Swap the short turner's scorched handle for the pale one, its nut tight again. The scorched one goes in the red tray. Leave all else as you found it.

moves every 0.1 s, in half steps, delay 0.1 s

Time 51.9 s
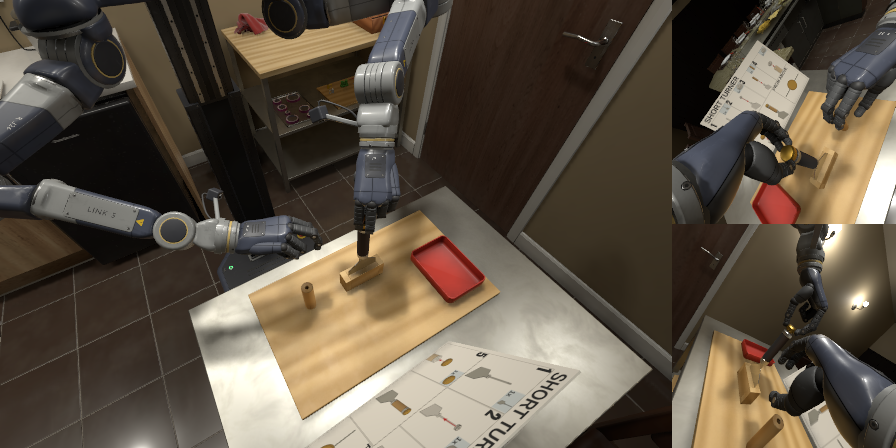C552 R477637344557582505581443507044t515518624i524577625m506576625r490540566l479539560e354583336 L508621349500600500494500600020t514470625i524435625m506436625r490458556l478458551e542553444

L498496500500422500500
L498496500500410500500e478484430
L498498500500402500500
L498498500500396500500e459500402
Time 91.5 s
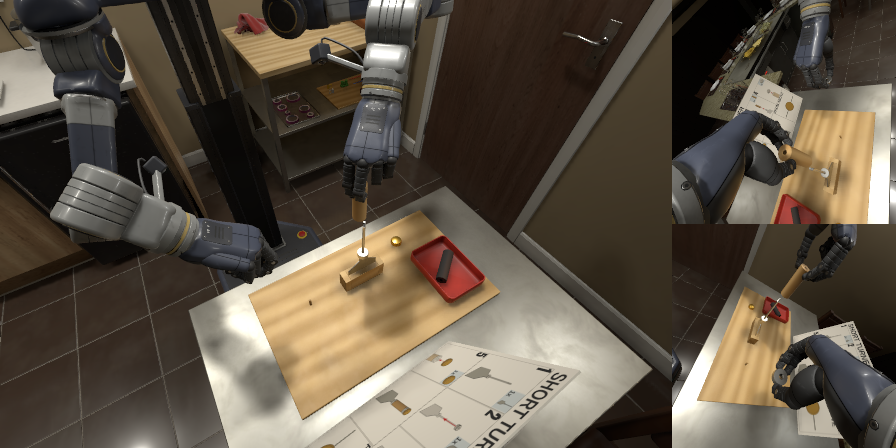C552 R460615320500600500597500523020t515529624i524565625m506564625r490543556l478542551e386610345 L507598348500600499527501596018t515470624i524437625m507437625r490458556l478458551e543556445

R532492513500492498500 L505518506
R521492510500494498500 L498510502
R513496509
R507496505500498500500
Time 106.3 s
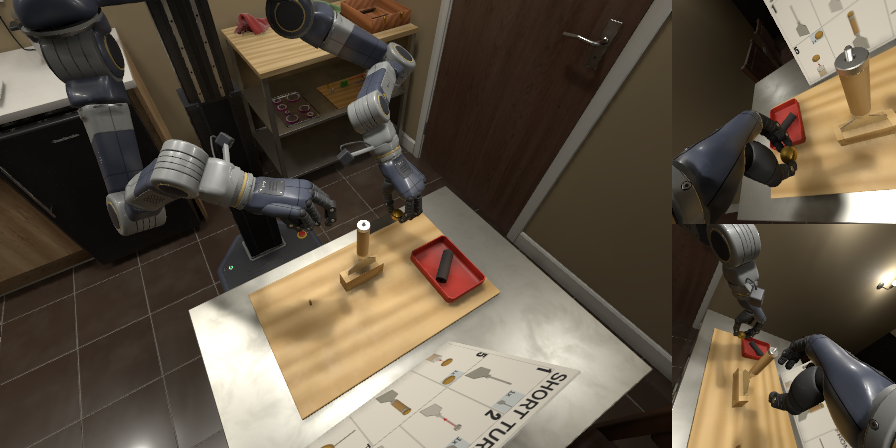C552 R481621345541591502591459505044t515517625i524576626m506576626r490540566l479539560e383631369 L528640372500600499421501561020t516472624i523437625m506438625r490458556l478458551e533605462

R482562500502496480500 L477416472500432500500e505476365
R486550500500498484500 L477432472500434500500e496468372
R488536501501498488500 L475444475502440502500e516414392
R490526503501498492500 L478452478502448500500e528356408
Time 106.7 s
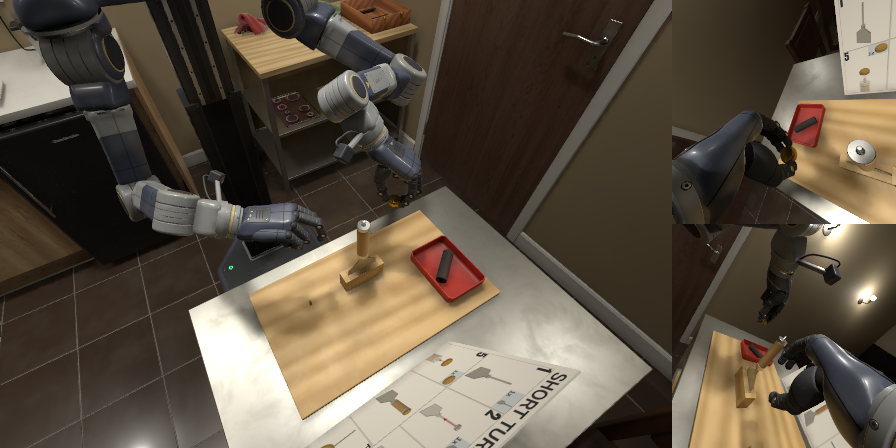C552 R478632345553585504585447507044t515517625i524576626m506576626r490540566l479539560e378637383 L523625366500600500401500517020t516472624i523437625m506438625r489457556l478458551e535595436

R492520503499500494500 L484454480500450498500e518340424
R492516503499500494500 L484456480500450500500e494358430
R494514503499498494500e499502510 L477456474500440502500e470368423
R494510501e501502508 L468458465500428502500t500486497e445376415
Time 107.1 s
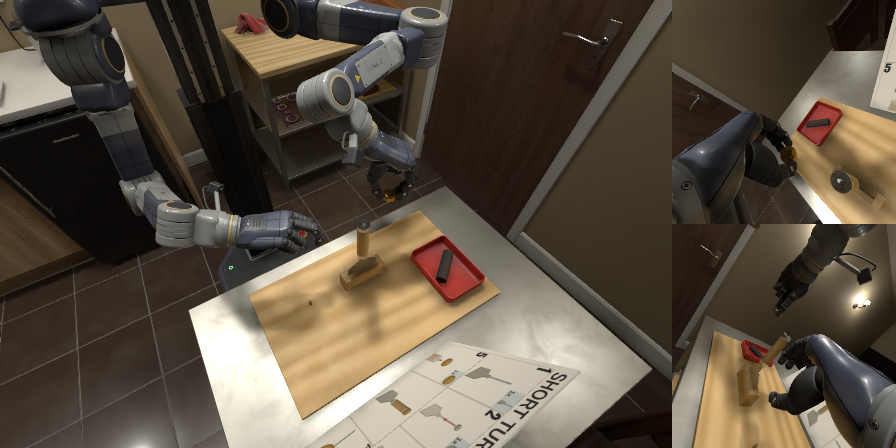C552 R477636345556582504582443508044t515517625i524576626m506576626r490540566l479539560e377638388 L520616362500600500403500476020t516472624i523437625m506438625r489457556l478458551e534563420

R496506500502500498500 L461472460500424500500e429402417
L457488460500428500500e423438424
L462500466498436500500e431468437
L467506471498446502500e440486448
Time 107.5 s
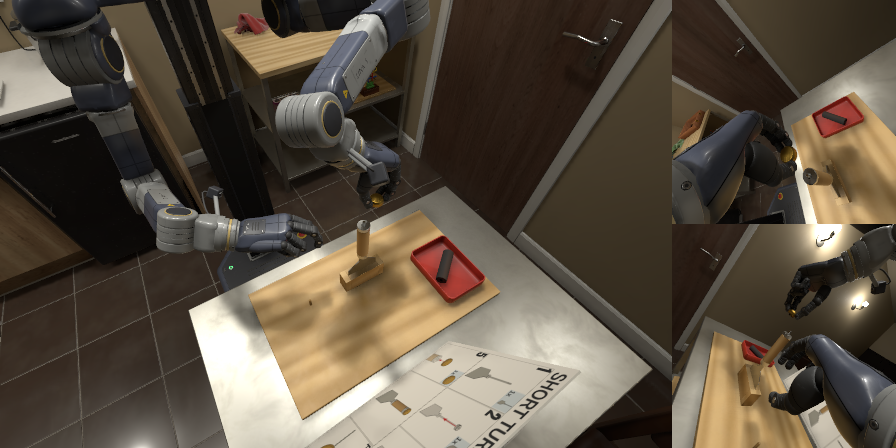C552 R477637345557582505582443507044t515517625i524576626m506576626r490540566l479539560e377639389 L511612353501600500429501430020t515473624i523437625m506438625r489457556l478458551e519548404

L476512479500458502500e452498461
R498500502 L482516486500470500500e465510470
R498500502 L489516493500484500500e478508482
L494514499e487498493
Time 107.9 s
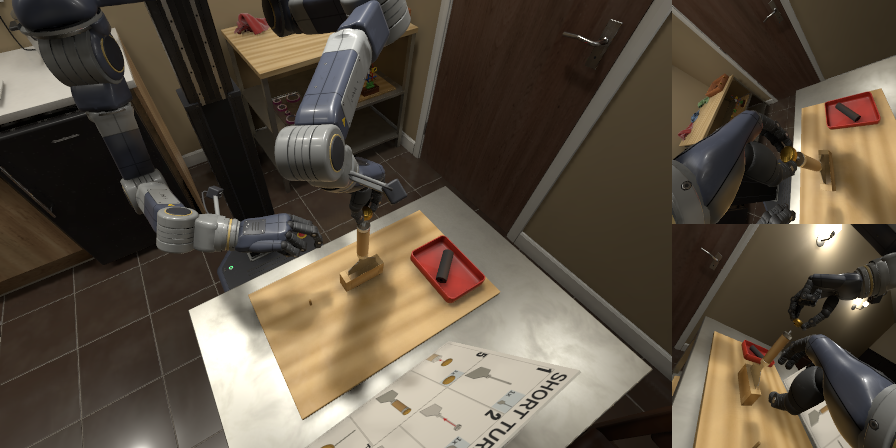C552 R477637345557582505582443507044t515517625i524576626m506576626r490540566l479539560e377639389 L507616349501600500448501415020t515473624i523437625m506438625r489457556l478458551e511548397

Le496500498
hold
L500500504
Lt499486496
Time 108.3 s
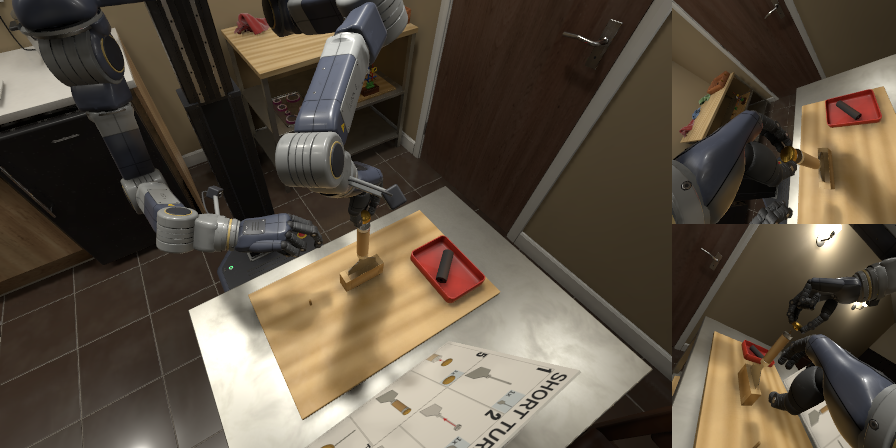C552 R477637345557582505582443507044t515517625i524576626m506576626r490540566l479539560e377639389 L507617349500600500448500415020t515473624i523437625m506438625r489457556l478458551e510548397

hold
hold
L500500504
L501502506e496492500
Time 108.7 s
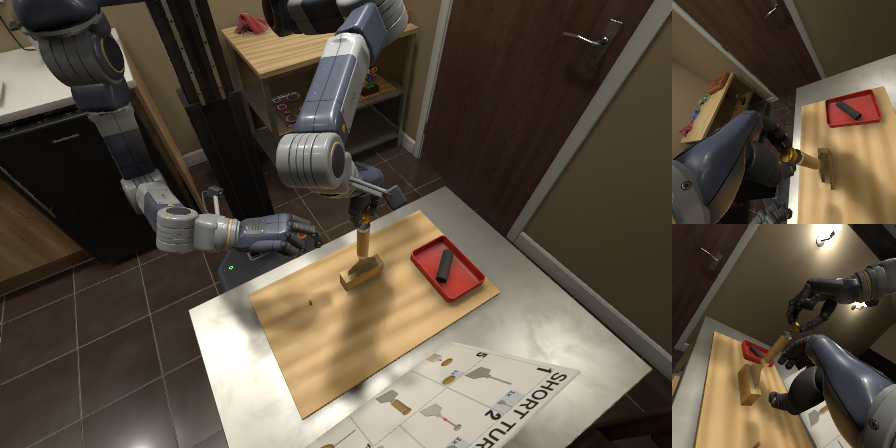C552 R477637345557582505582443507044t515517625i524576626m506576626r490540566l479539560e377639389 L507617349500600500448500415020t514473624i523437625m506437625r489457556l478458551e510548397

L501506508e494488501
L499506508e496492500
L499506506
L500506502
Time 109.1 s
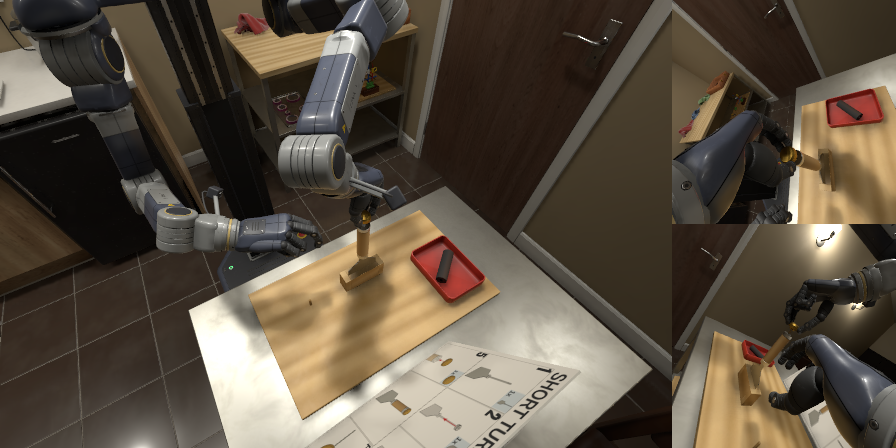C552 R477637345557582505582443507044t515517625i524576626m506576626r490540566l479539560e377639389 L507619350500600500447500415020t514473624i523437625m506437625r489457556l478458551e510546397

L500506502
L498504502
Lt502486496
hold
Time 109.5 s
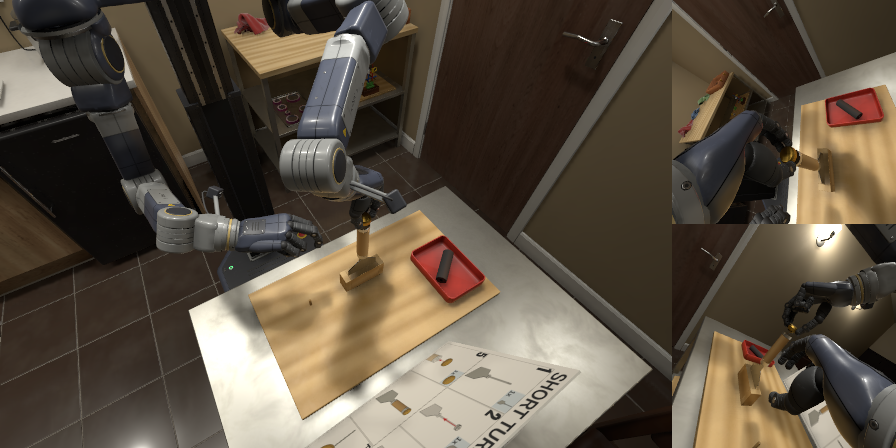C552 R477637345557582505582443507044t515517625i524576626m506576626r490540566l479539560e377639389 L507620350500600500448500415020t514473624i523437625m506437625r489457556l478458551e510547397

hold
L500502502t501484495i499509497m500507497
L500504502t501483495
Lm500508497
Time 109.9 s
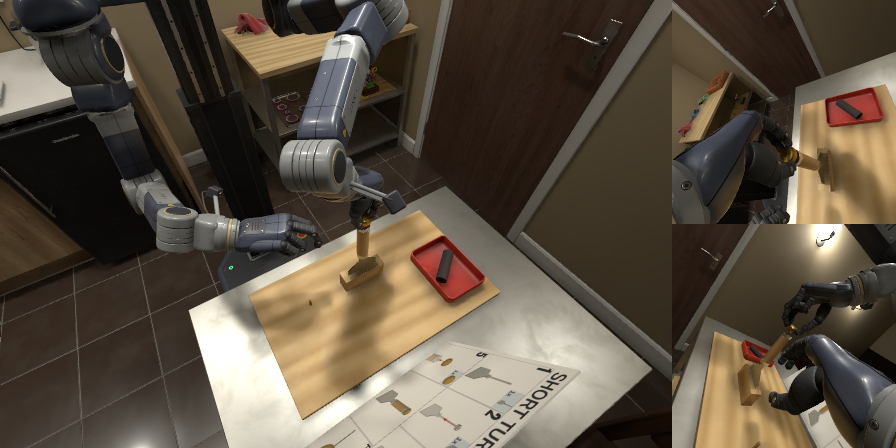C552 R477637345557582505582443507044t515517625i524576626m506576626r490540566l479539560e377639389 L508620349500600500448500415020t515472624i524437625m506437625r489457556l478458551e510547397

L498502504498504500500
L498502504500522500500
L500498502500546500500
L500498502500574500500e512466521
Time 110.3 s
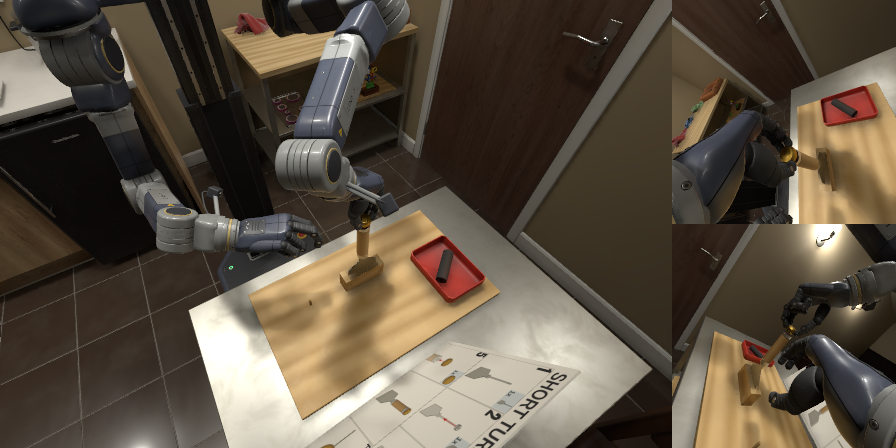C552 R477637345557582505582443507044t515517625i524576626m506576626r490540566l479539560e377639389 L507621349500600500433500425020t515472624i524437625m506438625r489457556l478458551e511546398

L500500502500596500500
L498500504500606500500
L498500504500608500500e550480555
L500500504500608500500e563500566
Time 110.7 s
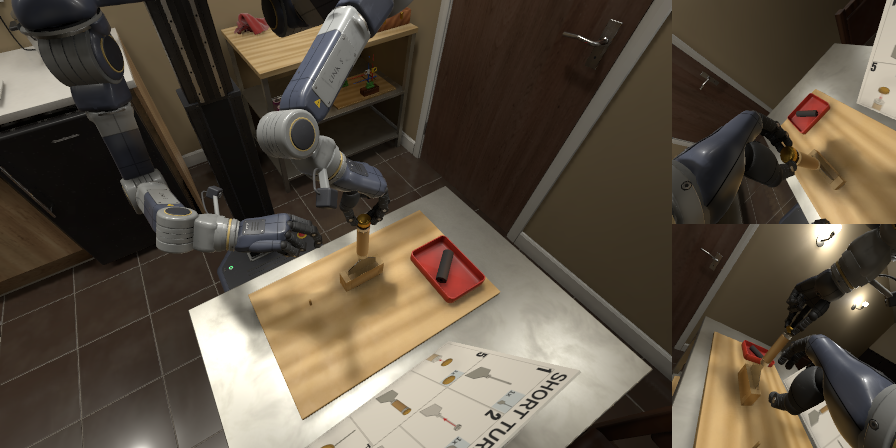C552 R477637345557582505582443507044t515517625i524576626m506576626r490540566l479539560e377638389 L507621350500600500400500493020t516472624i524437625m506438625r489457556l478458551e518538408

L500500502500606500500
L500500502500606502500e568514587
L498500502500606502500e575542598
L498500504498604500500
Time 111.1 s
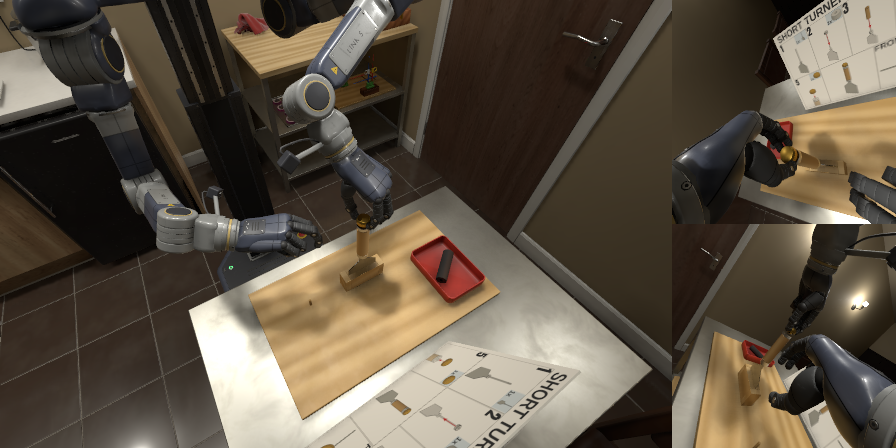C552 R477637345557582505582443507044t515517625i524576626m506576626r490540566l479539560e377639389 L507621350500600501426500567020t516472624i524437625m506438625r489457556l478458551e533542426

L500500504498600500500e548538593
L500500502500588502500e537540579
L500500502500574502500
L500500502500566502500
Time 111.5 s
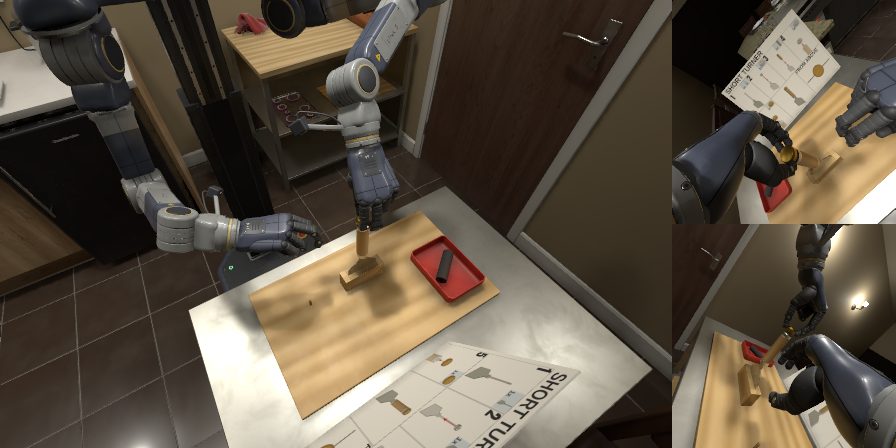C552 R477637345557582505582443507044t515517625i524576626m506576626r490540566l479539560e377639389 L507621350501600500485500599020t516472624i524437625m506438625r489457556l478458551e541549442

L500500502500564502500
L502500502500564502500
L502500502500564502500e509556507
L500500502500568502500
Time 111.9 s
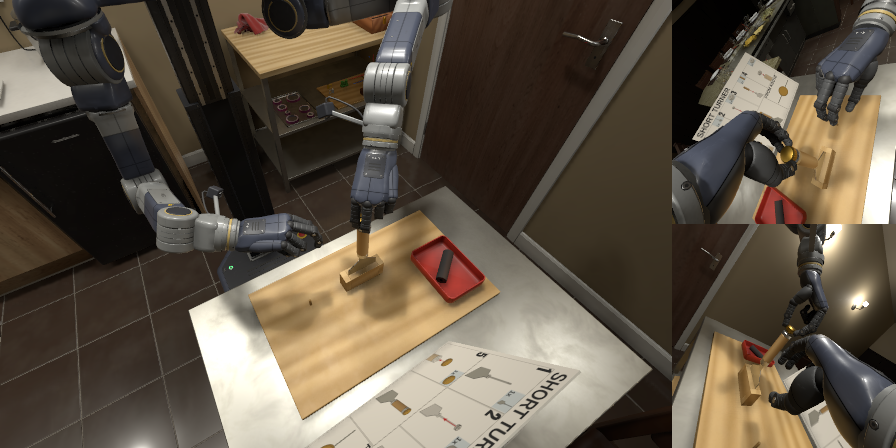C552 R477637345557582505582443507044t515517625i524576626m506576626r490540566l479539560e377638389 L508621350501600500533500595020t516472624i524437625m506438625r489457556l478458551e543558447

L498500502500578500500e499564474
L498500500502586500500
L498500500502594498500t499483495e482542429
L498500500500602498500e472524412
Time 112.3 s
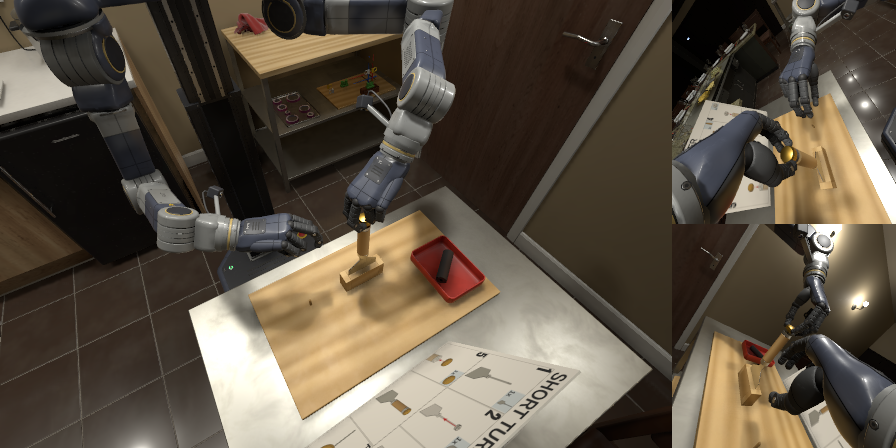C552 R477637345557582505582443507044t515517625i524576626m506576626r490540566l479539560e377639389 L508621350500600500582500557020t516472624i524437625m506438625r489457556l478458551e542570438

Re500498498 L498500502500608500500
L498500502500608500500e452492391
L498500502500590498500
L498498502502568498500
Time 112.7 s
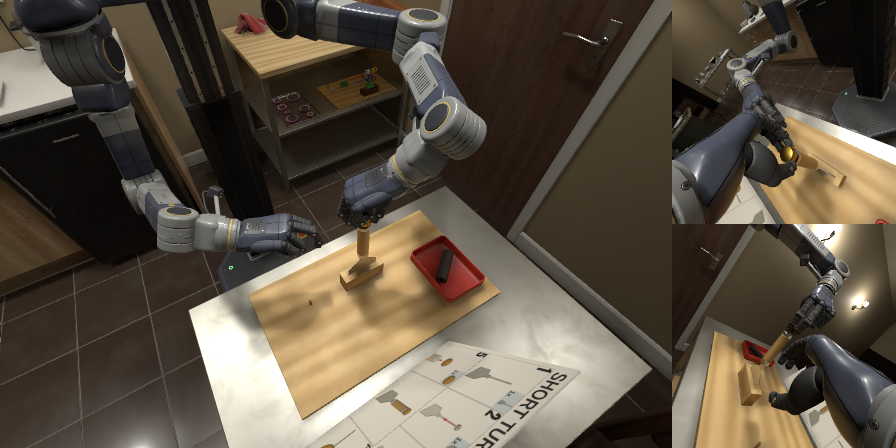C552 R477637345557582505582443507044t515517625i524576626m506576626r490540566l479539560e377639389 L507621349499600499599501485020t515472624i524437625m506438625r489457556l478458551e533570418

L498498502502540498500
hold
L500498504t499485496m501506497
Lt498489497i499507498m501505498
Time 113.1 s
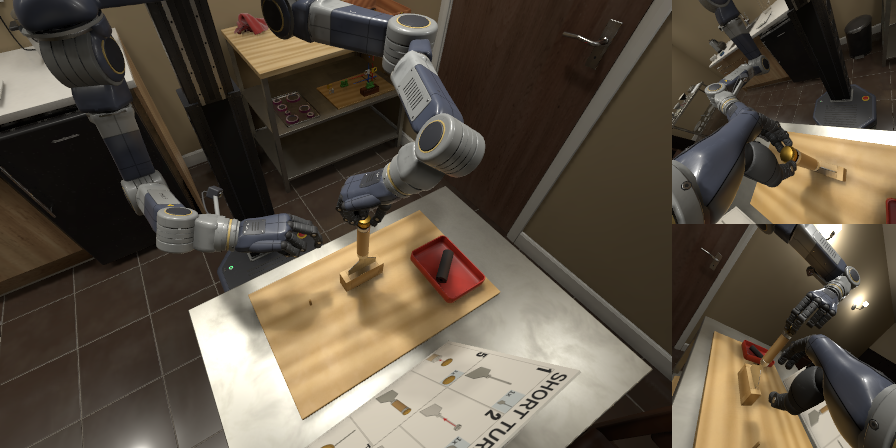C552 R477637345557582505582443507044t515517625i524576626m506576626r490540566l479539560e377639389 L507621350500600500595500468020t515472624i524437625m506438625r489457556l478458551e529569413

hold
Lm500505498
Lt500488497
hold
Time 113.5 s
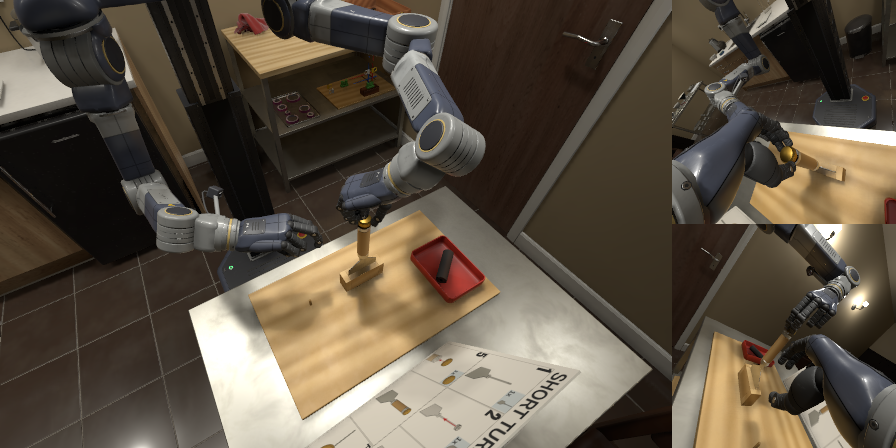C552 R477637345557582505582443507044t515517625i524576626m506576626r490540566l479539560e377639389 L507621350500600500595500468020t514473624i524438625m507437625r489457556l478458551e529569413

Le496516496
Lt501490498i499505499m500504499e494528497
L498500502t500496499i499502499m500502499
L498500502500498500500t500501500i500499500m500499500
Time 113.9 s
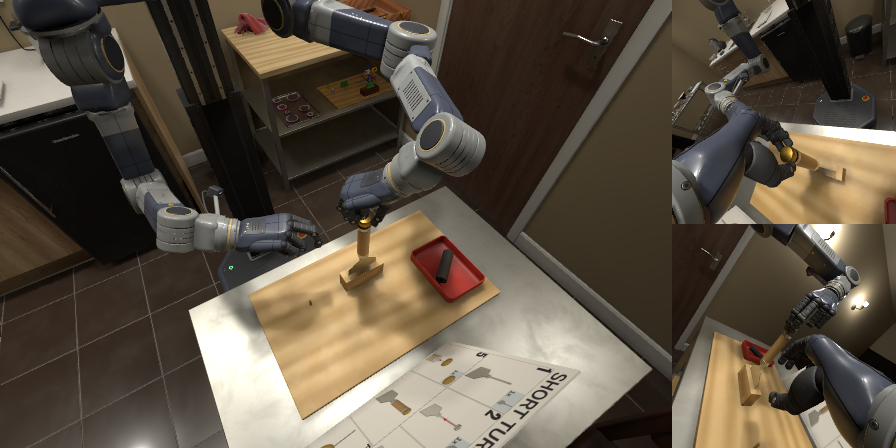C552 R477637345557582505582443507044t515517625i524576626m506576626r490540566l479539560e377638389 L508621350500600500595500468021t514473624i524437625m507437625r489457556l478458551e529573413

Lt500502500i500498500m500498500e500494500
L498500502500494498500t500503500i500497500m500497500
L500498502500476498500t500504500i500496500m500496500
L498498502500456500500t500505500i500492500m500491500r500502503l500500502
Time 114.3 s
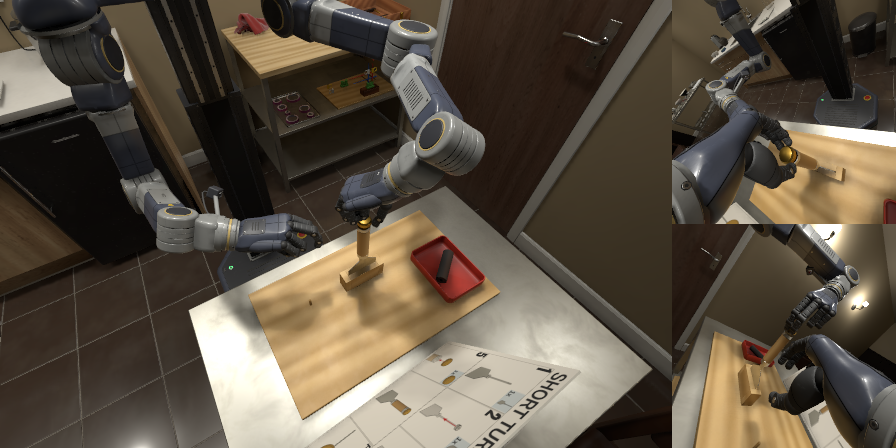C552 R477637345557582505582443507044t515517625i524576626m506576626r490540566l479539560e377638389 L508621349501600500597499476028t514476624i524434625m507433625r489457556l478458551e531572415

L498498504498428500500t501503500m500493500r500502506l501502505
L498500504498406500500m500496500r501502506l501503505
L500498502498394502500r500500502l501502505e539520596
L498496500498392502500r500500502l500500503
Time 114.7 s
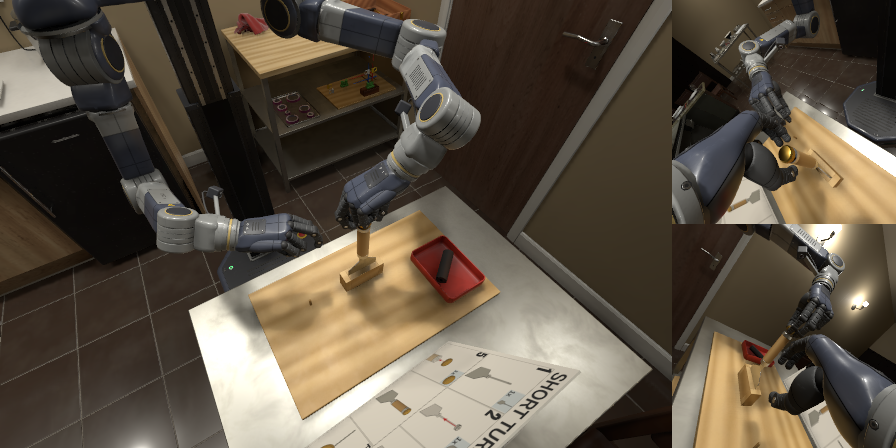C552 R477637345557582505582443507044t515517625i524576626m506576626r490540566l479539560e377638389 L508621350501600500592499540037t515479624i524427625m507427625r490460562l479461557e539577433

L496496500498400500500r500500502l500500502e525486580
L496498500498406500500l500500502
L498498500498412500500r500500502
L496498502498420502500r500500502
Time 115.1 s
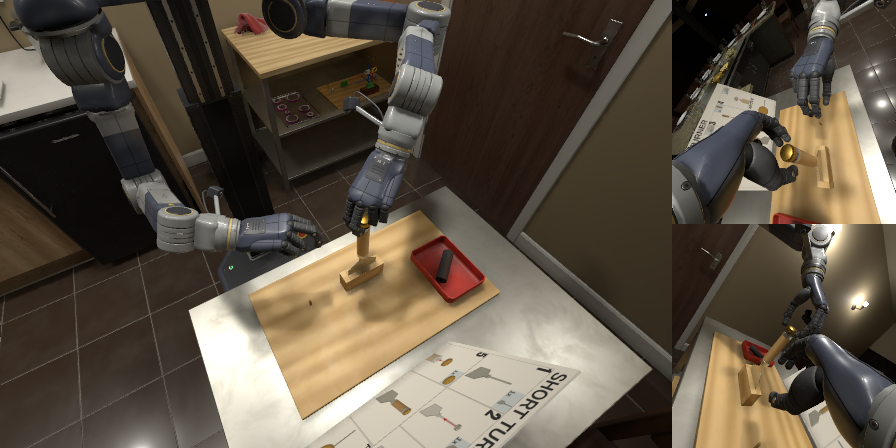C552 R477637345557582505582443507044t515517625i524576626m506576626r490540566l479539560e377639389 L508621349501600500542500591038t515479624i524427625m507427625r490460564l478461559e543572446

L496498502500422502500r500500502e502472504
L496498500500422500500
L496500500500422500500
L498498500500418500500e493486451
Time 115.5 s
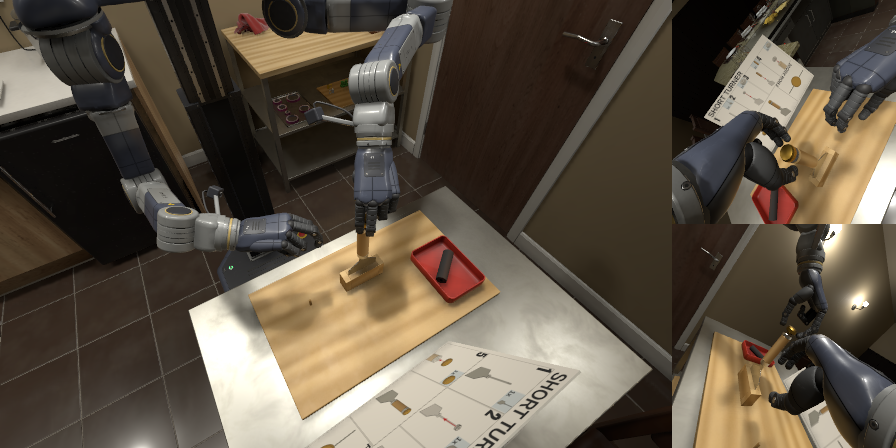C552 R477637345557582505582443507044t515517625i524576626m506576626r490540566l479539560e377638389 L507621350500600500486500599038t515479624i524427625m507427625r490460566l478461560e543567444

L498498500500408500500
L498498498500398500500e474492408
L498496498500392500500
L498498500500390498500e452500395
